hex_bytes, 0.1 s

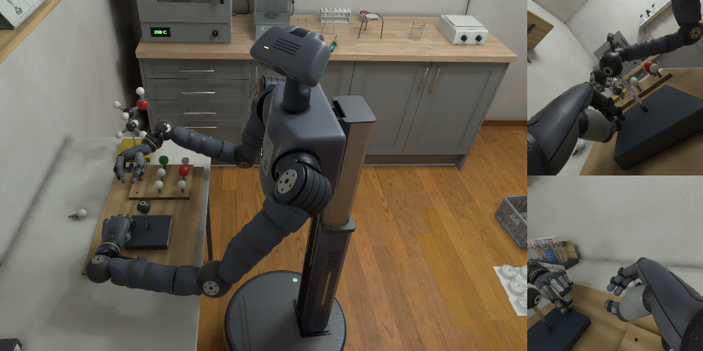R -417 917 1023, -1 57 -82, -93 -30 -20, 12, tips 15 33 124, 24 61 125, 6 61 125, -10 40 66, -21 39 59. L -383 984 870, 1 72 69, -1 69 -72, 0, tips 15 -44 122, 24 -50 125, 5 -50 125, -10 -43 57, -21 -41 52. Base. Camera 1038, 2 65 76, 100 -4 0

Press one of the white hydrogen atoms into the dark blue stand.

800800800800800800DEE800800800800800800800800800800800800800800800800800800800800800FFF80080080080080080080080080080D8088127FD80E814800800800
